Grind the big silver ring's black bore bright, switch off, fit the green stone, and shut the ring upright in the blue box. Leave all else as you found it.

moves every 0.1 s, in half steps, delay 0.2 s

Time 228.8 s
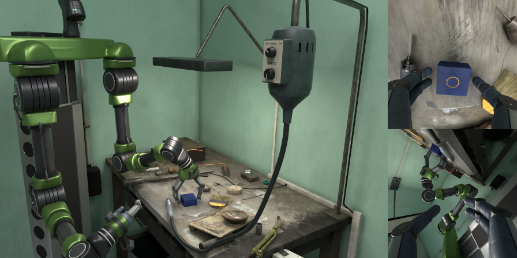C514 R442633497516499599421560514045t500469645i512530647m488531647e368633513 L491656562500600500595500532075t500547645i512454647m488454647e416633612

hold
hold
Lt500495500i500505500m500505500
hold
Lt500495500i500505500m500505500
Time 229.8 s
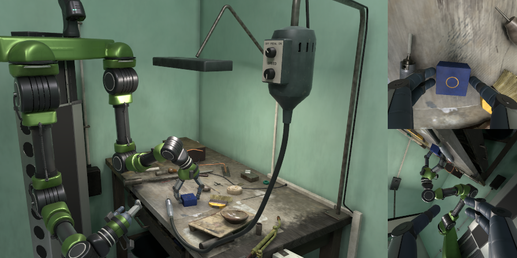C514 R442633497516499599421560514045t500469645i512530647m488531647e368633513 L491655562500600500595500532059t500539645i512462647m488462647e416633612

Lt500495500i500505500m500505500
Lt500499500i500501500m500501500
Lt500494499i500504499m500504499
Lt500489498i500508499m500508499
Lt500486497i500511498m500510498
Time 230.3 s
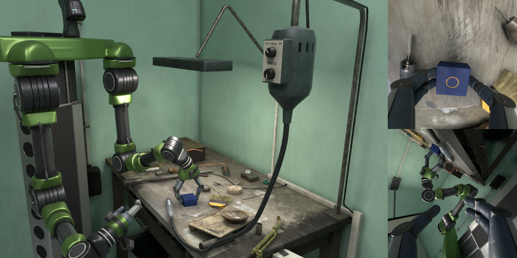C514 R442633497516499599421560514045t500469645i512530647m488531647e368633513 L491655562500600500595500532053t500536646i512465647m488465647e416633612

hold
Lt500486497i500512498m500511498
Lt500487497
L499494502
L499488502
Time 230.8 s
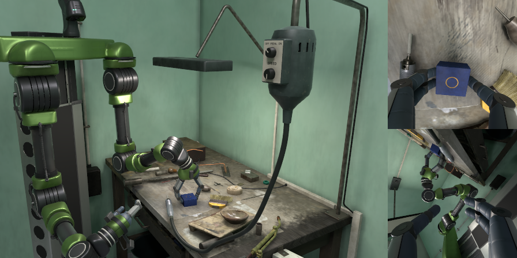C514 R442633497516499599421560514045t500469645i512530647m488531647e368633513 L491655562500600500595500532050t500534645i512466647m488466646e416633612

L499472502
L497456501
L521442513502492501500
L559436534505480504500
L597436559508470508500
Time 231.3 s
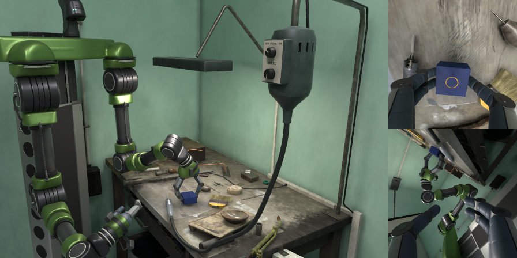C514 R442633497516499599421560514045t500469645i512530647m488531647e368633513 L491652563500600500595500532050t500533645i512466647m488466646e417633611

L614440579508462508500
L615442597506460507500
L607446611503458503500
L598448622502458501500
L589454629503458499500
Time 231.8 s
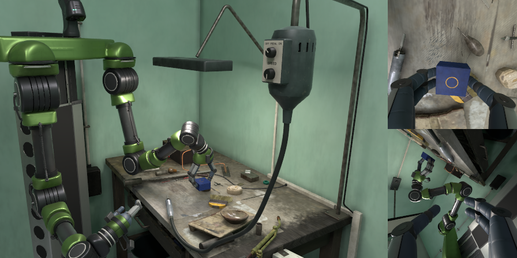C514 R442633497516499599421560514045t500469645i512530647m488531647e368633513 L510639576495600503586503551050t500533645i512466647m488466646e437629601

L581458637502458496500
L572462642502458496500
L563466649502458494500
L553468651502458494500
L543472655502460494500
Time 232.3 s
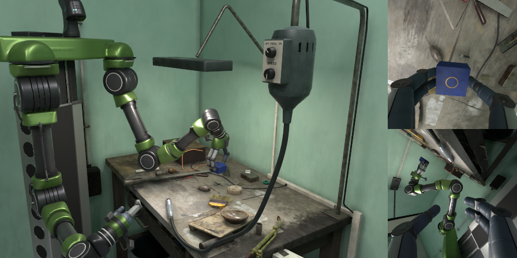C514 R442633497516499599421560514045t500469645i512530647m488531647e368633513 L527631602495600502567502574050t500533645i512466647m488466646e451625605

L536474656503460493500
L526478659503460493500
L518480662503460493500
L509484663503462493500
L502486664503462493500
